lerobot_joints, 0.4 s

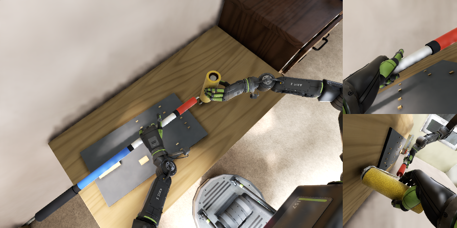R joints 67 63 -79 97 -29 19 20, 596 -205 942, 94 24 -25, -26 96 -6, 54, tips 15 13 124, 21 83 125, 4 82 125, -13 81 121, -27 87 110. L joints 88 37 -119 95 -23 -45 132, 646 108 883, 63 -28 -72, -73 10 -68, 0, tips 64 -97 78, 21 -32 68, 5 -31 58, -11 -30 51, -28 -39 66. Torso joints 362. Base. Camera 387 213 1668, 29 -25 -92, -66 -76 0
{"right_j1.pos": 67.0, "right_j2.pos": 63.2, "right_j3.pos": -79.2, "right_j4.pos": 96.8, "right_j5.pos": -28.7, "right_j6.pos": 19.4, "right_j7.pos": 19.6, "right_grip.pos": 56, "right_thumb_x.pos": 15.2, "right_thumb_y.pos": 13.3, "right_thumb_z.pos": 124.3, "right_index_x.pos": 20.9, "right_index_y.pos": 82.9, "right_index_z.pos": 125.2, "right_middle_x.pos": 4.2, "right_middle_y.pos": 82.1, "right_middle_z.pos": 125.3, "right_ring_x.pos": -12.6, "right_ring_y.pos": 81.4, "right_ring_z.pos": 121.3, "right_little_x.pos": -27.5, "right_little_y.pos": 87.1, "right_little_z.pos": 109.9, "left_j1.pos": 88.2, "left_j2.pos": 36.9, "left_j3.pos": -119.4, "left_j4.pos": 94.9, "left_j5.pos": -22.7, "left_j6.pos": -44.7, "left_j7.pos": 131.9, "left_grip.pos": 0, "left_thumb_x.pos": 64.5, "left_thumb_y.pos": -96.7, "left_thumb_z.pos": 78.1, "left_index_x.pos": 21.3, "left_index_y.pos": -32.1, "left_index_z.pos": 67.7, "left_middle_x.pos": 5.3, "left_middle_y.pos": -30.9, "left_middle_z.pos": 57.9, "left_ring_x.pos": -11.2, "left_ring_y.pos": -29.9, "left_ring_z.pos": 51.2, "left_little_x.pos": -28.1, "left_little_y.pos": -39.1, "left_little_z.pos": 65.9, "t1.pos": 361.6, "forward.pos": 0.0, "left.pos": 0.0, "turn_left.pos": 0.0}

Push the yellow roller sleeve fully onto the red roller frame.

{"right_j1.pos": 64.4, "right_j2.pos": 62.6, "right_j3.pos": -77.7, "right_j4.pos": 95.9, "right_j5.pos": -28.0, "right_j6.pos": 19.5, "right_j7.pos": 17.3, "right_grip.pos": 41, "right_thumb_x.pos": 17.3, "right_thumb_y.pos": 56.2, "right_thumb_z.pos": 110.3, "right_index_x.pos": 20.9, "right_index_y.pos": 59.0, "right_index_z.pos": 121.2, "right_middle_x.pos": 4.4, "right_middle_y.pos": 68.1, "right_middle_z.pos": 122.3, "right_ring_x.pos": -12.6, "right_ring_y.pos": 75.4, "right_ring_z.pos": 121.3, "right_little_x.pos": -27.9, "right_little_y.pos": 88.5, "right_little_z.pos": 109.4, "left_j1.pos": 88.7, "left_j2.pos": 36.8, "left_j3.pos": -119.6, "left_j4.pos": 95.1, "left_j5.pos": -21.7, "left_j6.pos": -44.7, "left_j7.pos": 131.4, "left_grip.pos": 0, "left_thumb_x.pos": 64.6, "left_thumb_y.pos": -95.0, "left_thumb_z.pos": 79.9, "left_index_x.pos": 21.5, "left_index_y.pos": -33.0, "left_index_z.pos": 63.2, "left_middle_x.pos": 5.2, "left_middle_y.pos": -34.8, "left_middle_z.pos": 56.5, "left_ring_x.pos": -11.5, "left_ring_y.pos": -31.4, "left_ring_z.pos": 48.8, "left_little_x.pos": -28.6, "left_little_y.pos": -40.5, "left_little_z.pos": 62.5, "t1.pos": 361.7, "forward.pos": 0.0, "left.pos": -0.2, "turn_left.pos": 0.0}
